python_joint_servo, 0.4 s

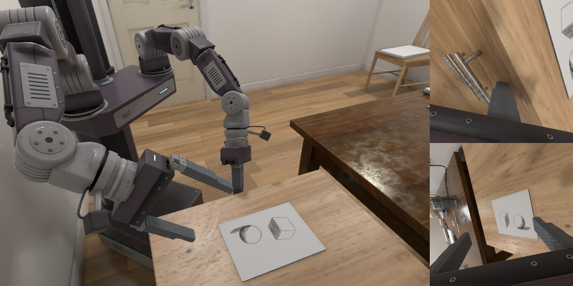R joints 41 53 71 62 60 -27, 591 -383 243, 65 44 -62, -44 -45 -78, 110. L joints -27 75 53 38 32 0, 567 -169 63, 22 -48 -85, -3 -87 49, 0. Torso joints 521. Camera 756 -641 594, -39 73 -56, 90 44 -5
right.servo_j([0.711, 0.916, 1.231, 1.074, 1.041, -0.468])
right.gripper.move(0.110)
left.servo_j([-0.474, 1.301, 0.922, 0.659, 0.564, 0.002])
left.gripper.move(0.000)
torso.move(0.521)

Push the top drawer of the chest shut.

right.servo_j([0.711, 0.915, 1.233, 1.075, 1.040, -0.470])
left.servo_j([-0.438, 1.000, 1.396, 0.897, 0.453, -0.288])
left.gripper.move(0.071)
